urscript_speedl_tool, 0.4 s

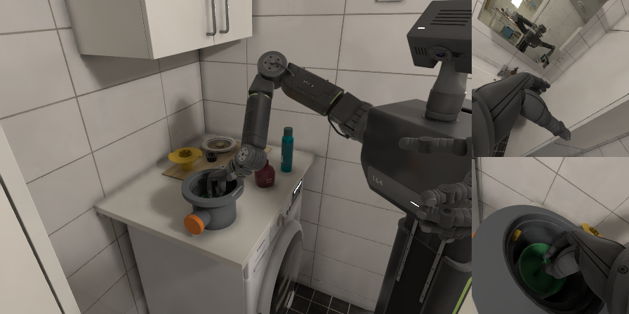R -88 561 800, -22 97 -11, -80 -11 59, 7, tips 12 28 105, 18 48 106, 3 47 106, -11 40 103, -24 42 92. L 170 146 244, -95 12 28, 27 -9 96, 81, tips 13 10 103, 18 -89 104, 3 -89 105, -11 -90 102, -24 -88 86. Base. Camera 1538, -1 46 89, 100 3 0

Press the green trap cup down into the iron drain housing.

speedl(in_tool([0.001, -0.004, -0.005, 0.00, 0.00, 0.00]), a=5) # right
rq_move(255) # right
set_thumb([0.000, 0.000, 0.000]) # right
set_index([0.000, 0.000, 0.000]) # right
set_middle([0.001, -0.004, -0.002]) # right
set_ring([0.000, 0.000, 0.000]) # right
set_little([0.000, 0.000, 0.000]) # right
speedl(in_tool([0.000, 0.000, 0.000, 0.00, 0.00, 0.00]), a=5) # left
rq_move(0) # left
set_thumb([0.000, 0.000, 0.000]) # left
set_index([0.000, 0.000, 0.000]) # left
set_middle([0.000, 0.000, 0.000]) # left
set_ring([0.000, 0.000, 0.000]) # left
set_little([0.000, 0.000, 0.000]) # left
set_base([0.000, 0.000, 0.000])
